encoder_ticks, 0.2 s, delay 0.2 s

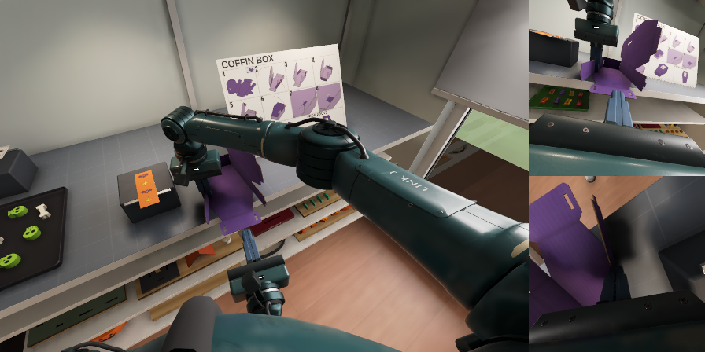R joints 79 -6 -88 45 78 -88 54, 551 26 854, -1 -8 -100, 5 100 -8, 1. L joints 29 5 -95 97 -61 -97 -88, 392 -52 856, 100 4 0, 4 -100 3, 0. Torso joints 374. Base. Head -14 43. Camera 109 -20 1307, 71 -18 -68, -25 -97 0
2951,1982,1043,2560,2940,1042,2664,1,2381,2110,972,3155,1353,940,1048,0,374,0,0,2048,1886,2539

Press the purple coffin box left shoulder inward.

2951,1956,1046,2514,2936,1045,2685,0,2402,2092,999,3180,1372,940,1000,0,374,0,0,2048,1887,2538
